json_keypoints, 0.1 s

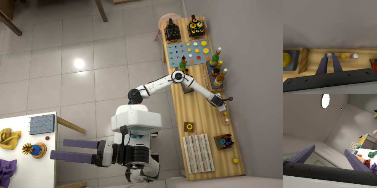R -105 -148 1023, -97 8 24, -20 36 -91, 128. L 700 249 85, 45 11 -89, 24 -97 0, 19. Base. Camera 224 -209 1694, -10 33 -94, 99 0 -10
{"right": {"points": [10.9, -157.5, 994.0, -90.6, -174.3, 1090.4, -119.6, -120.9, 955.5]}, "left": {"points": [646.5, 235.7, 191.3, 704.6, 230.1, 84.7, 695.3, 267.7, 84.7]}, "base": [0.0, 0.0, 0.000]}

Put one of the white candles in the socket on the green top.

{"right": {"points": [10.7, -157.1, 994.1, -90.8, -173.9, 1090.4, -119.9, -120.6, 955.4]}, "left": {"points": [628.3, 256.6, 222.4, 683.9, 259.8, 115.7, 679.1, 279.2, 115.6]}, "base": [-0.1, 0.0, 0.000]}
